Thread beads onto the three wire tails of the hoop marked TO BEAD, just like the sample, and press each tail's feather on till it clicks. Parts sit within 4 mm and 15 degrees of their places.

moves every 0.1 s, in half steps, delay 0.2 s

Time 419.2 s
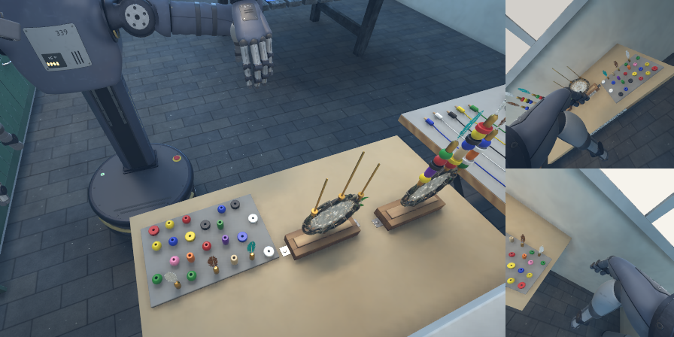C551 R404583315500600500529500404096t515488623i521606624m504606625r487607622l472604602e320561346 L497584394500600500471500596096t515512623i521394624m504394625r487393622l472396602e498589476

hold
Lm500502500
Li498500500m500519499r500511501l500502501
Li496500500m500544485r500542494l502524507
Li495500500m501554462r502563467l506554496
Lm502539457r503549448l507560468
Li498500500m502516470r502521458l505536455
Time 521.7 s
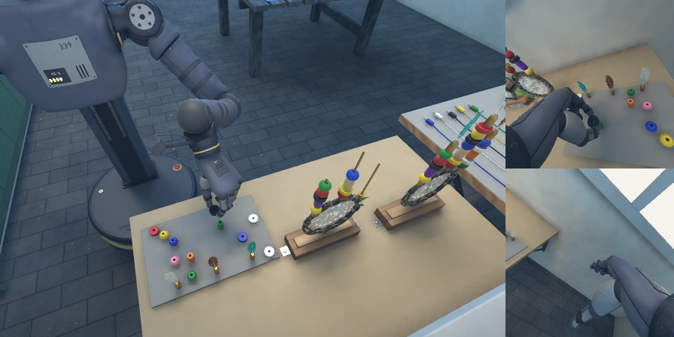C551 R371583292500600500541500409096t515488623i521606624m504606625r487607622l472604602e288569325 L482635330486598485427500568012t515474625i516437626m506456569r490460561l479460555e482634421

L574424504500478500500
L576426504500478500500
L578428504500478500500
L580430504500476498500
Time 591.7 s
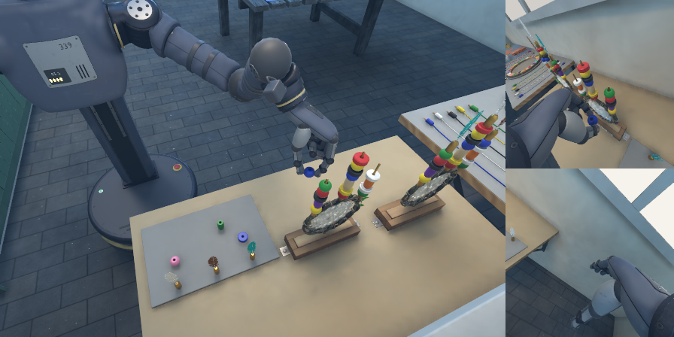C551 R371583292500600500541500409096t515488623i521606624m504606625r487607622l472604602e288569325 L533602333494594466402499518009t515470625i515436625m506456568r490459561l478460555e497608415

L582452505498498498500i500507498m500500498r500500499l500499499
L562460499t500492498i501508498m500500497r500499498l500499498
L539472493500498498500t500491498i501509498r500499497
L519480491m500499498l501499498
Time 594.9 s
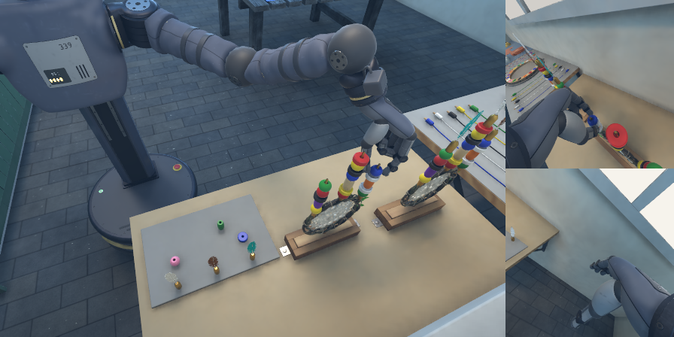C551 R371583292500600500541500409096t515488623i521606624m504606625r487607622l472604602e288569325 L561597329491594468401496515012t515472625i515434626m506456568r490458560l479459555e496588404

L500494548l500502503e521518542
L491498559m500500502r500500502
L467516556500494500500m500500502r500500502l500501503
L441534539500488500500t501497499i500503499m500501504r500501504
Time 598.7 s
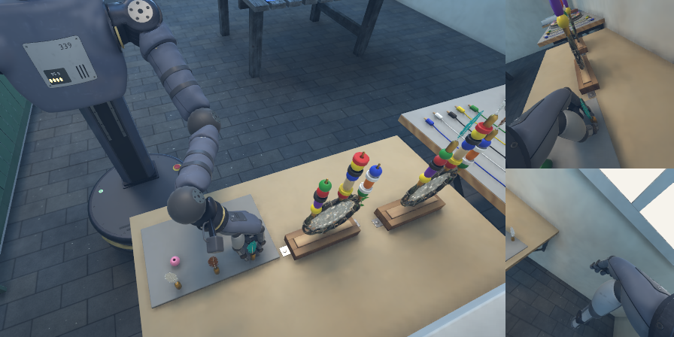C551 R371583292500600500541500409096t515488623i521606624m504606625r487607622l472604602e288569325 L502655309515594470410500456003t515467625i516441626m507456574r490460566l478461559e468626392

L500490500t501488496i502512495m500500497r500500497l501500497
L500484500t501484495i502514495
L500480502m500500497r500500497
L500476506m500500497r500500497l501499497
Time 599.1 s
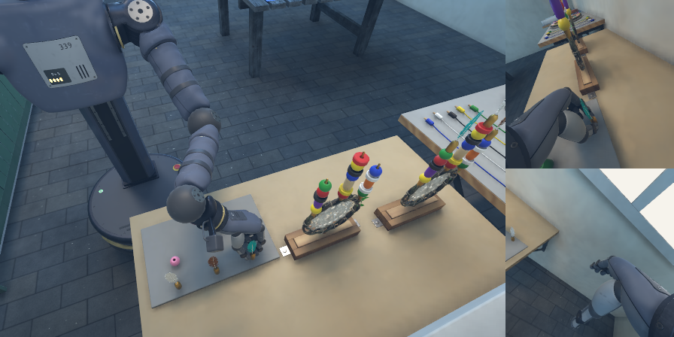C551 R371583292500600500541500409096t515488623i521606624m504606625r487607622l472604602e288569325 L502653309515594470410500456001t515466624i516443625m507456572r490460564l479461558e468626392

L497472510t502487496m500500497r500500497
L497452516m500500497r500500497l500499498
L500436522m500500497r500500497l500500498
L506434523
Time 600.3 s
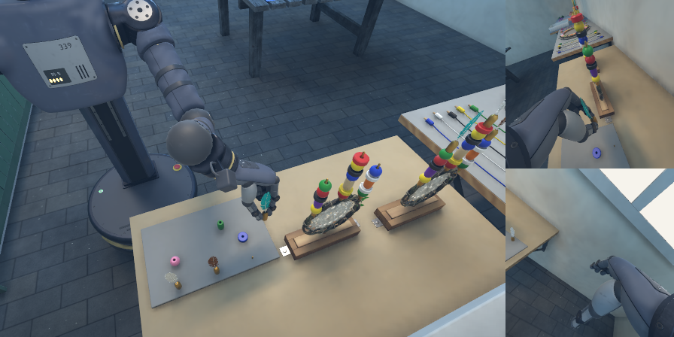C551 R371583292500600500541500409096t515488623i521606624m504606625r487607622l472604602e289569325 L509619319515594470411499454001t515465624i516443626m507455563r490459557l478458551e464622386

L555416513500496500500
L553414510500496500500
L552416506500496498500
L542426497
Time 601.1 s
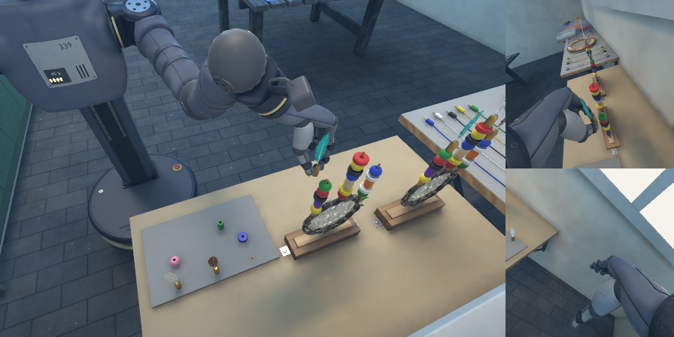C551 R371583292500600500541500409096t515488623i521606624m504606625r487607622l472604602e288569325 L529586322517594471413500450001t515465624i516443626m507455563r490458556l478458551e471595378

L500494496
hold
L500500500
hold
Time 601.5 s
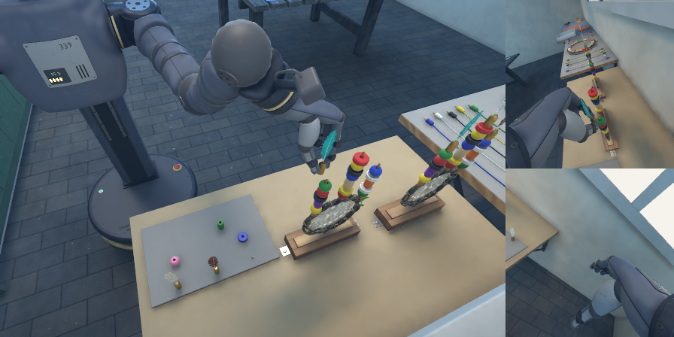C551 R371583292500600500541500409096t515488623i521606624m504606625r487607622l472604602e288569325 L530584320517594470413500450001t515465624i516443626m507455563r490458556l478458551e471591377

hold
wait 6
L511502493
L519504488
L517506491
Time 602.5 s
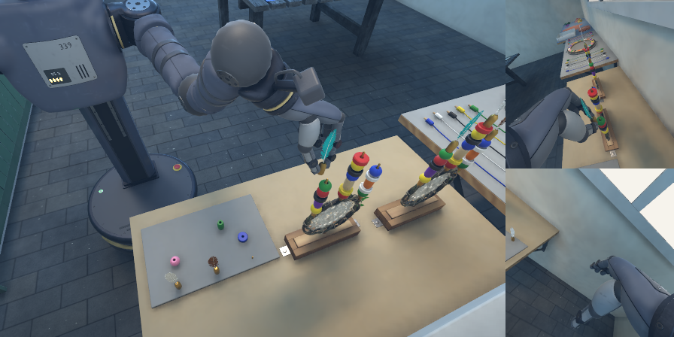C551 R371583292500600500541500409096t515488623i521606624m504606625r487607622l472604602e288569325 L530584320517594470413500450001t515465624i516443626m507455563r490458556l478458551e471591377

L510508497
L506512500
L504512502
L502510502
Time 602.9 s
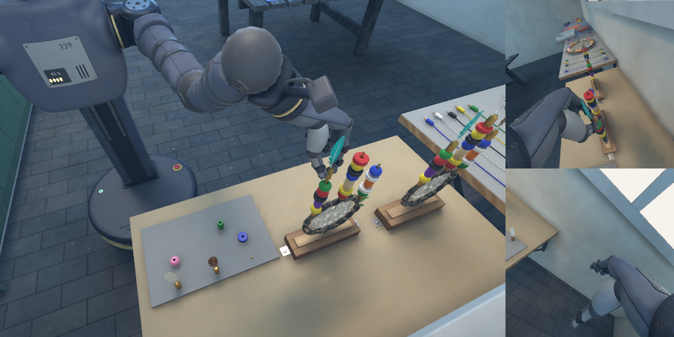C551 R371583292500600500541500409096t515488623i521606624m504606625r487607622l472604602e288569325 L533585319517594470413500450001t515465624i516443626m507455563r490458556l478458551e471589377

L500506500
hold
hold
hold
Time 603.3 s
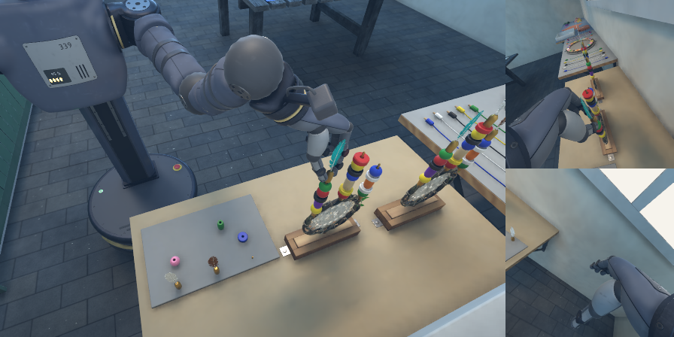C551 R371583292500600500541500409096t515488623i521606624m504606625r487607622l472604602e288569325 L534588319517594470413500450001t515465624i516443625m507455563r490458556l478458551e472590378

L498504500t501493498i501507498
Lt500499500i500501500
L500502500t500502500i500499500
L500496500t500503500i500498500
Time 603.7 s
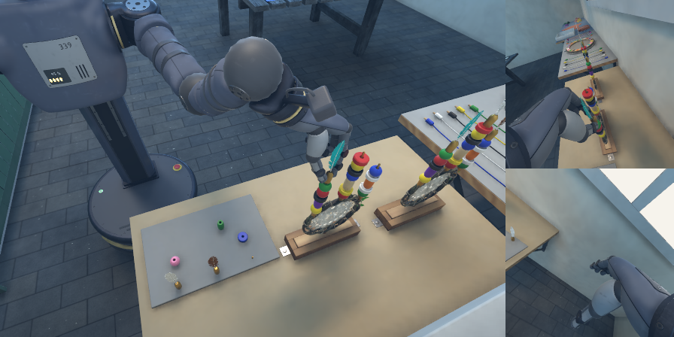C551 R371583292500600500541500409096t515488623i521606624m504606625r487607622l472604602e288569325 L534588319517594470413500450002t515465624i516442626m507455563r490458556l478458551e472591378

L498488500t500503500i500497500
L498480500
L498484500t500501500i499497500m500501503r500501502l500501502
Lm500502504r500501504l500501503
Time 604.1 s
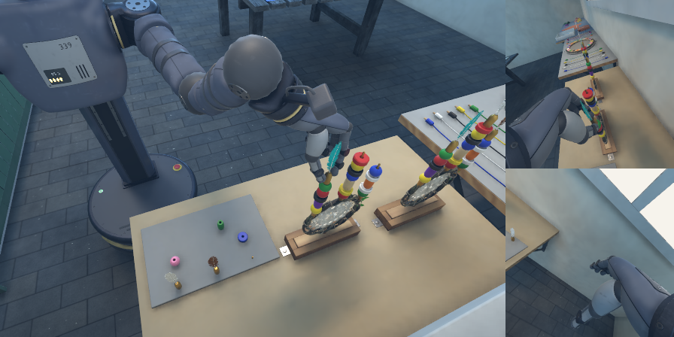C551 R371583292500600500541500409096t515488623i521606624m504606625r487607622l472604602e288569325 L533587319517594470413500450007t515469624i516440626m507455563r490458556l478458551e472590378

Lm500503505l501502506
Lt500495500i501506500m499500509r500501508l501502507
Li501507500
Lt500495500i501508499
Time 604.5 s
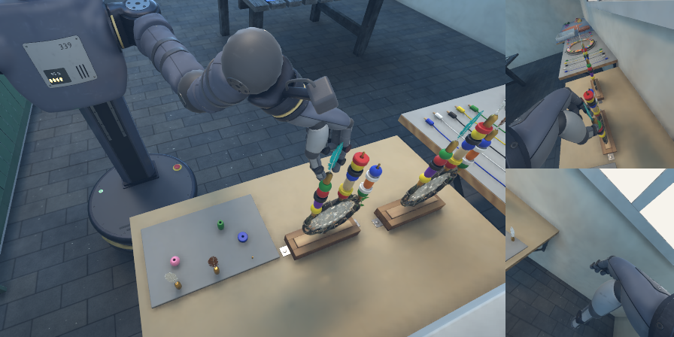C551 R371583292500600500541500409096t515488623i521606624m504606625r487607622l472604602e288569325 L533585319517594470413500450007t515469624i515437626m507458568r490459560l479460556e471589377

Lt500496500i501507499
Lt500496500i500502500
Lt500497499i501505499m500500499
Lt500494497i501509496m500500497r500500497l500500498
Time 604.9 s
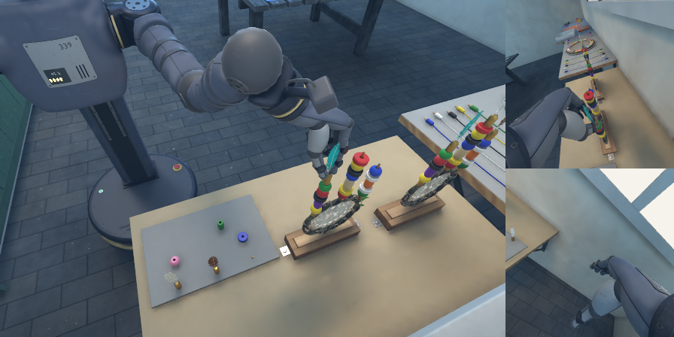C551 R371583292500600500541500409096t515488623i521606624m504606625r487607622l472604602e288569325 L533585319517594470413500450000t515464625i516444626m506456574r490460566l479461560e471589377

hold
Lt501492498i502509498m500500497r500500497l501500497
Lt501491498i501507498m500500497r500500497
Lm500500497r500500497l501499497
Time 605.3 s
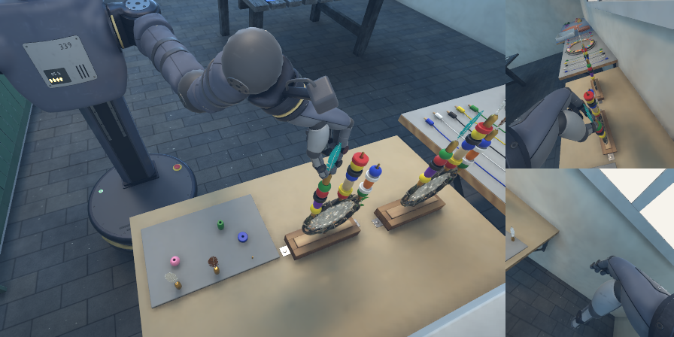C551 R371583292500600500541500409096t515488623i521606624m504606625r487607622l472604602e288569325 L533585319517594470413500450000t515464624i516447625m506456572r490460563l479461558e471589377

L500502498502500500500t501491498i501508497m501500497r500500497
Lt501491498i501506498m501500497r500499498l500500498
L500498500t501489498i501507498m500500497r500499498l500500498
Lt501490498i501505499l500499498
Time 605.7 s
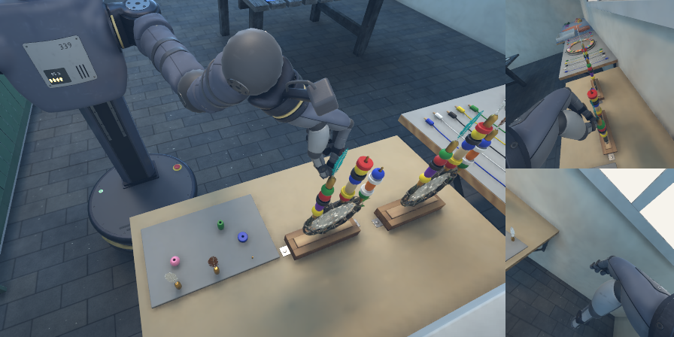C551 R371583292500600500541500409096t515488623i521606624m504606625r487607622l472604602e288569325 L533586318517594471413501450000t514462624i517452624m506456568r490460560l479460555e471588377

Lr499499499l500499499
Li501506498
L500500500t501496499i500502499m500500502r500500502l500500502
Lm500500503
Lt501501499i499497500m500500504r500500503l501501503
Lt501507500i498487502m500500506r500500503l501501504
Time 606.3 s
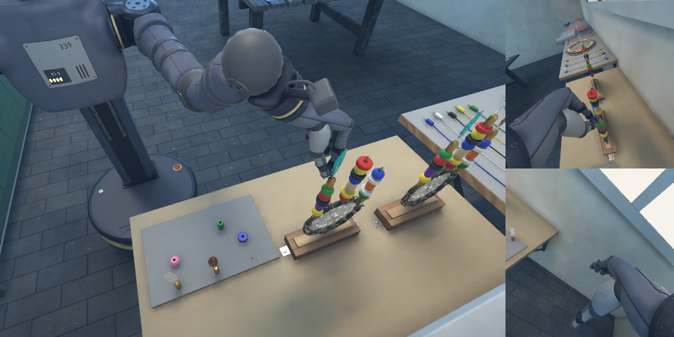C551 R371583292500600500541500409096t515488623i521606624m504606625r487607622l472604602e288569325 L533585318518594471413501450000t514460625i517450625m506456566r490459559l478459553e471588377

Lt501510499i498485500m500500506r500500504l500501504
Lr500500502
Lt500505500i499492499r500500502l500500502
Li500497500
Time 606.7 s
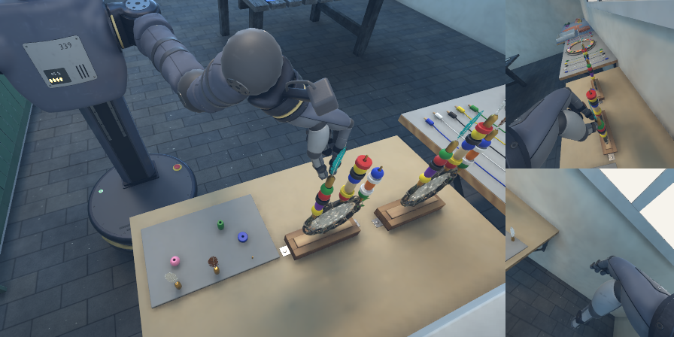C551 R371583292500600500541500409096t515488623i521606624m504606625r487607622l472604602e288569325 L533585318518594471413501450002t515466624i516442627m506456573r490459563l479461558e471588377

Li500499500
Lr500501501
hold
hold
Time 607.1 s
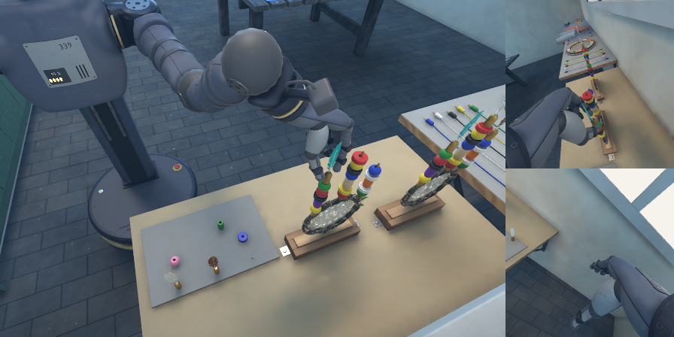C551 R371583292500600500541500409096t515488623i521606624m504606625r487607622l472604602e288569325 L533585318518594471413501450011t515471624i515436626m506456574r490459565l478461560e471588377

Lt500499500
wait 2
L500508500
L500514500
L502514500
L502508502
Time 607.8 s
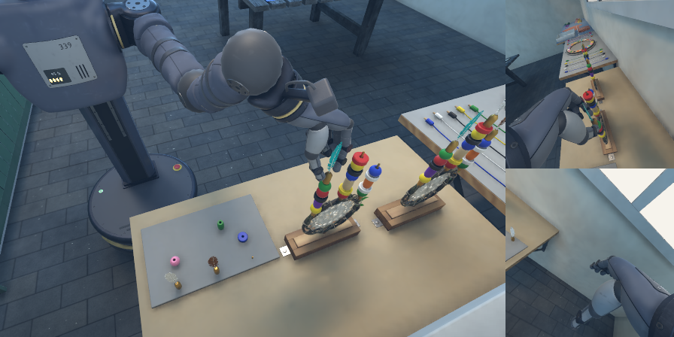C551 R371583292500600500541500409096t515488623i521606624m504606625r487607622l472604602e288569325 L533586318518594471413501450010t515471624i515436625m506456574r490460566l479461560e471589377

hold
hold
hold
Lt500495500i500504500
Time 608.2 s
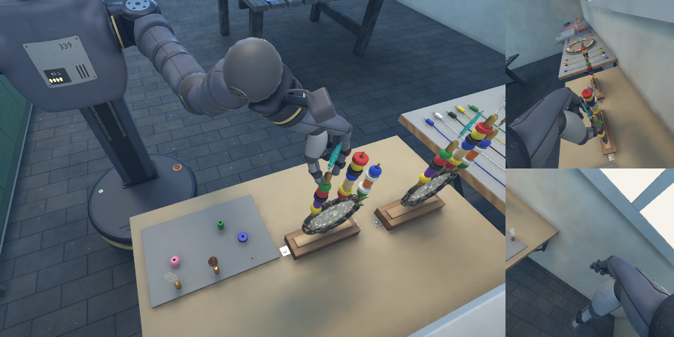C551 R371583292500600500541500409096t515488623i521606624m504606625r487607622l472604602e288569325 L534588319518594471413501450010t515471624i515436625m506456574r490460566l479461560e471590377

hold
Lt500495500i500505500
Lt500495500i501505500
Lt500500499i501505500
Lt500497499i500503499
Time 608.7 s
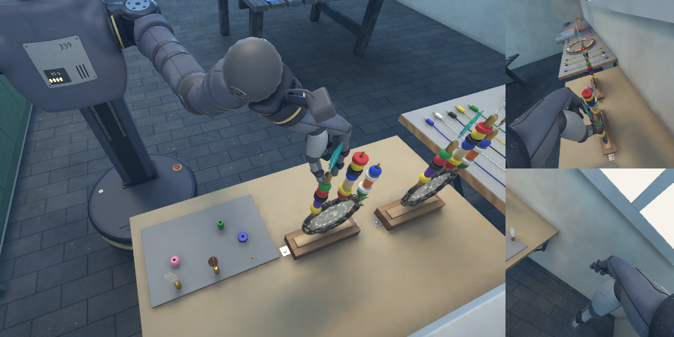C551 R371583292500600500541500409096t515488623i521606624m504606625r487607622l472604602e288569325 L534588319518594471413501450004t515466625i515439626m506456574r490460566l479461560e471590377

Lt501493498i501506498m500500498r500500498l500500498
Lt501489497i501508497m500500497r500500497l501500497
L500500500500504500500m500500497r500500497
L500500500500512500500m500500497r500500497l501499497
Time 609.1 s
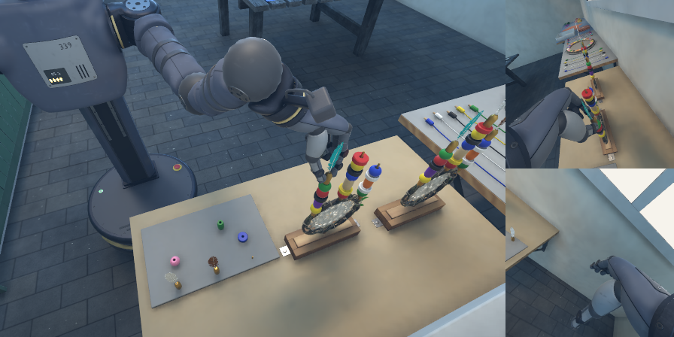C551 R371583292500600500541500409096t515488623i521606624m504606625r487607622l472604602e288569325 L534588319518594471413501450002t515466624i516442626m506456574r490460565l478461559e471590377

L500500502500516500500m500500497r500500497
L500500502500518500500i501509497m500500497r500500497l500500498
L502500502500514500500m500500497r500500497l500500498
L502500500498508500500
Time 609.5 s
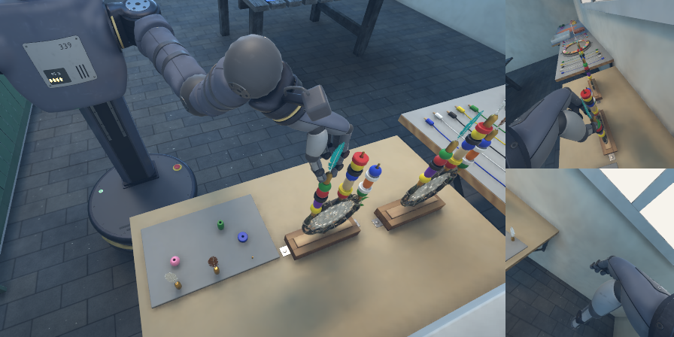C551 R371583292500600500541500409096t515488623i521606624m504606625r487607622l472604602e288569325 L533588319516594470410501456001t515465624i516442626m506456570r490460561l479460555e472592378

L500500500m500500497r500499498l500499498
hold
Lm500500497r500499498l500499498
Lt501495499i501504499m500500499r500500499l500500499
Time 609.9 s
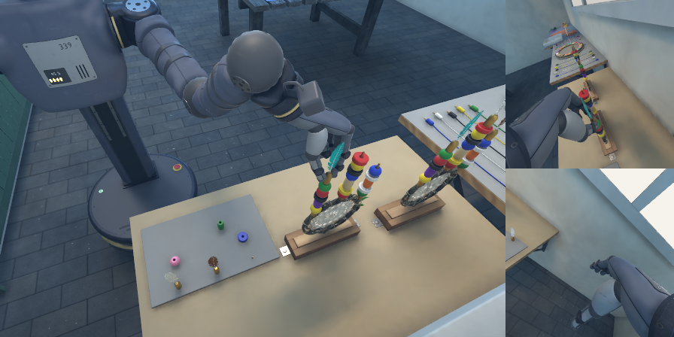C551 R371583292500600500541500409096t515488623i521606624m504606625r487607622l472604602e288569325 L534588319514594468407501462001t515465624i516442626m506456567r490460558l479460553e473594379

L500498500t500501500i500501500m500500502r500501501l500501501
L500496500t500501500i500498500m500500502
L500496500t500503500i500497500r500500501
L500492500
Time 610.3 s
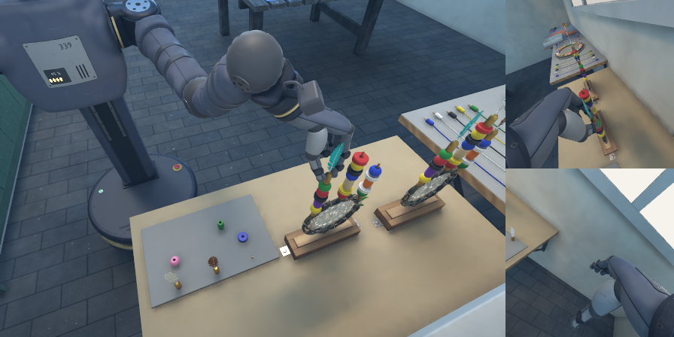C551 R371583292500600500541500409096t515488623i521606624m504606625r487607622l472604602e288569325 L534588319514594468407501462003t515466624i516441626m506456566r491460558l478460552e473594379

L500488500
L500488500i499499500m500500502r500500502l500500502
hold
Lm500500502r499499504l501502503
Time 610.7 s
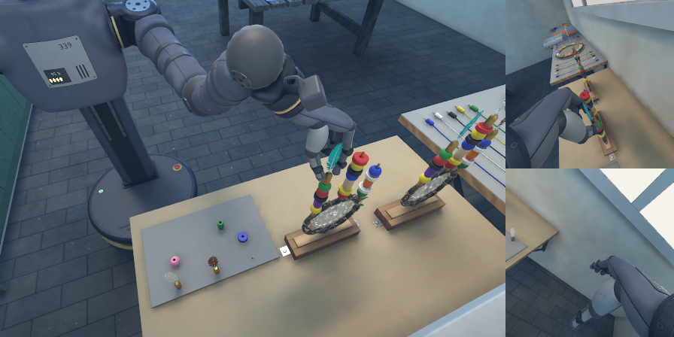C551 R371583292500600500541500409096t515488623i521606624m504606625r487607622l472604602e288569325 L534586319514594468407501462006t515468624i516438626m507456567r491460558l478460553e473593379

Lm500500502r499500504l501502503
Lm500500502r500500504l501501503
L500498500m500500502r500500502
Lm500500502r500500502
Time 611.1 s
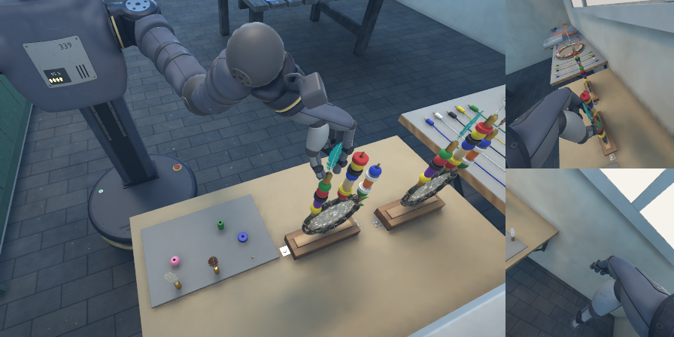C551 R371583292500600500541500409096t515488623i521606624m504606625r487607622l472604602e288569325 L534586319514594468407501462007t515468624i515438626m507456569r490460563l479462557e473592379

Lt500495500i501507500m500501504r500500502l500499502
hold
Lt500495500i501507500
L500500500t500495500i501507499
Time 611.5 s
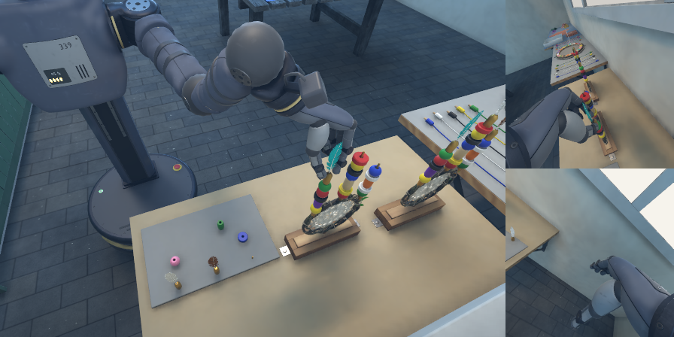C551 R371583292500600500541500409096t515488623i521606624m504606625r487607622l472604602e288569325 L534585318514594468407501462002t515466624i516441626m507457573r490460566l479461559e473592379

Lt500498500i500504499
Lt501494498i501508497m500500499r500500498l500500498
Lt501493497i502508497m500500497r500500497
Lt501491497i502510497r500500497l501500497
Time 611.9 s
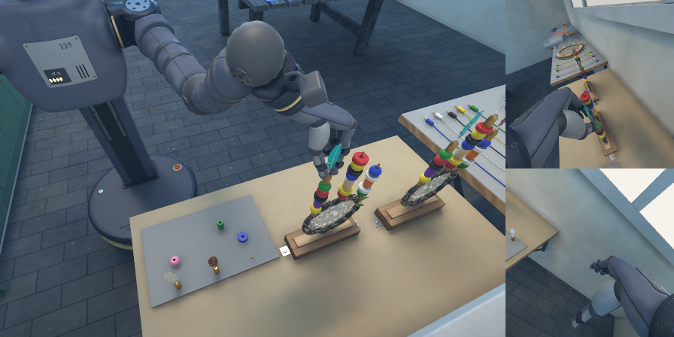C551 R371583292500600500541500409096t515488623i521606624m504606625r487607622l472604602e288569325 L534585319514594468407501462000t515464625i516445626m507457574r490460566l479461560e473592379

Lm500500497r500500497
Li501509497m500500497r500500497l501500498
Lm500500497r500500497l500500498
Lt501490497i501509497m500500497r500500497l500500498
